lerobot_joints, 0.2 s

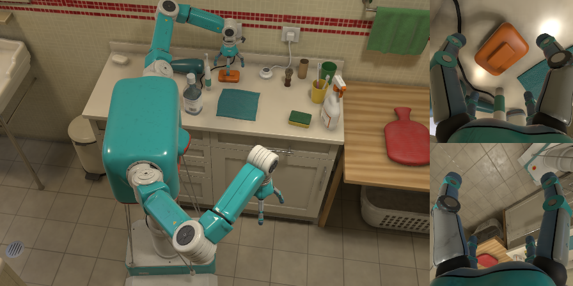R joints 94 82 -60 106 -66 108 140, 394 -338 1189, 0 0 -100, 0 100 0, 126, tips 0 -73 123, 72 0 123, 0 72 123, -72 0 123. L joints 50 107 -69 99 -75 69 -3, 341 590 957, -1 -1 -100, 99 -12 -1, 119, tips 0 66 123, 67 0 123, 0 -66 123, -67 0 123. Torso joints 463. Base. Camera 270 -1073 2379, -1 64 -77, 100 -2 -3
{"right_j1.pos": 93.7, "right_j2.pos": 82.1, "right_j3.pos": -59.7, "right_j4.pos": 106.0, "right_j5.pos": -65.9, "right_j6.pos": 108.2, "right_j7.pos": 140.3, "right_grip.pos": 100, "right_thumb_x.pos": 0.0, "right_thumb_y.pos": -72.6, "right_thumb_z.pos": 123.2, "right_index_x.pos": 72.4, "right_index_y.pos": 0.0, "right_index_z.pos": 123.3, "right_middle_x.pos": 0.0, "right_middle_y.pos": 72.4, "right_middle_z.pos": 123.3, "right_ring_x.pos": -72.4, "right_ring_y.pos": 0.0, "right_ring_z.pos": 123.3, "left_j1.pos": 50.3, "left_j2.pos": 106.9, "left_j3.pos": -68.7, "left_j4.pos": 99.1, "left_j5.pos": -74.8, "left_j6.pos": 69.1, "left_j7.pos": -3.1, "left_grip.pos": 94, "left_thumb_x.pos": 0.0, "left_thumb_y.pos": 66.1, "left_thumb_z.pos": 122.8, "left_index_x.pos": 66.7, "left_index_y.pos": 0.0, "left_index_z.pos": 123.2, "left_middle_x.pos": 0.0, "left_middle_y.pos": -66.4, "left_middle_z.pos": 123.1, "left_ring_x.pos": -66.8, "left_ring_y.pos": 0.0, "left_ring_z.pos": 123.2, "t1.pos": 462.6, "forward.pos": 0.0, "left.pos": 0.0, "turn_left.pos": 0.0}

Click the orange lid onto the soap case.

{"right_j1.pos": 93.7, "right_j2.pos": 82.1, "right_j3.pos": -59.7, "right_j4.pos": 106.1, "right_j5.pos": -65.9, "right_j6.pos": 108.2, "right_j7.pos": 140.3, "right_grip.pos": 100, "right_thumb_x.pos": 0.0, "right_thumb_y.pos": -72.5, "right_thumb_z.pos": 123.2, "right_index_x.pos": 72.3, "right_index_y.pos": 0.0, "right_index_z.pos": 123.3, "right_middle_x.pos": 0.0, "right_middle_y.pos": 72.3, "right_middle_z.pos": 123.3, "right_ring_x.pos": -72.3, "right_ring_y.pos": 0.0, "right_ring_z.pos": 123.3, "left_j1.pos": 48.5, "left_j2.pos": 105.4, "left_j3.pos": -69.8, "left_j4.pos": 98.6, "left_j5.pos": -76.0, "left_j6.pos": 66.1, "left_j7.pos": -2.8, "left_grip.pos": 94, "left_thumb_x.pos": 0.0, "left_thumb_y.pos": 65.9, "left_thumb_z.pos": 122.9, "left_index_x.pos": 66.7, "left_index_y.pos": 0.0, "left_index_z.pos": 123.3, "left_middle_x.pos": 0.0, "left_middle_y.pos": -66.3, "left_middle_z.pos": 123.1, "left_ring_x.pos": -66.7, "left_ring_y.pos": 0.0, "left_ring_z.pos": 123.3, "t1.pos": 462.6, "forward.pos": 0.0, "left.pos": 0.0, "turn_left.pos": 0.0}
